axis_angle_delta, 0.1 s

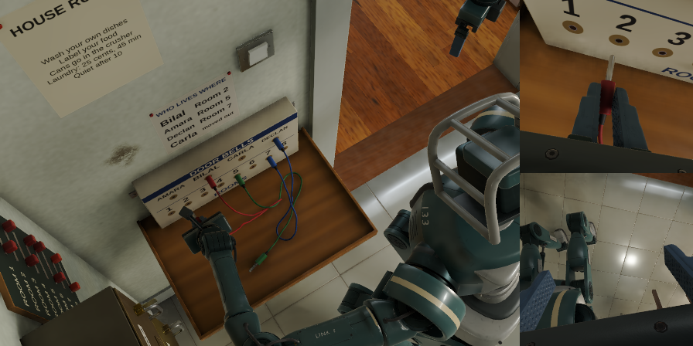R 247 -335 436, 0 0 -100, 0 -100 0, 110. L 597 277 76, 58 -24 -78, -38 -93 0, 13. Base. Camera 108 535 1536, 28 -29 -92, -82 -57 -7

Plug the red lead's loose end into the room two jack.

right position: 0.0 0.0 0.1
left position: 0.3 -0.3 0.0; rotation: 0.10 -0.10 -0.99 3.2; gripper: 0.0
base: 0.0 0.0 0.0
